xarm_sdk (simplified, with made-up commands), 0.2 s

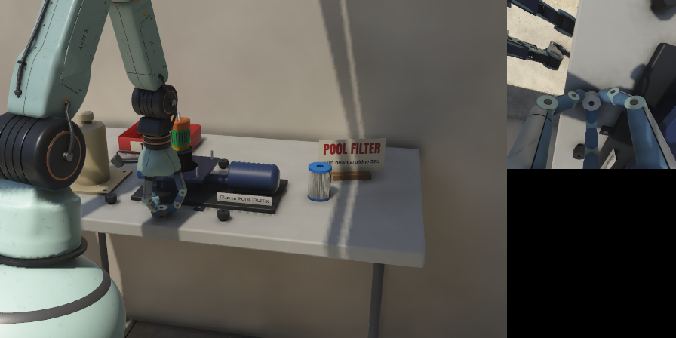R 306 5 780, 0 0 -100, 100 -3 0, 23, tips 0 -19 147, 17 10 147, -17 10 146. Base. Camera -736 -735 1389, 83 41 -38, 44 -90 -1
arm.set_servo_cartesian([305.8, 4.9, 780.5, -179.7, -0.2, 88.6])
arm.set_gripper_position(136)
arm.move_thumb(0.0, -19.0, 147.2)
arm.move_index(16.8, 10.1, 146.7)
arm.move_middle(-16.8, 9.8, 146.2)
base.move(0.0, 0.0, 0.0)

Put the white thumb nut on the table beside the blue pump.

arm.set_servo_cartesian([305.8, 5.1, 779.3, -179.7, -0.2, 88.5])
arm.set_gripper_position(159)
arm.move_thumb(0.0, -22.0, 147.2)
arm.move_index(19.8, 11.1, 146.7)
arm.move_middle(-18.8, 10.8, 146.2)
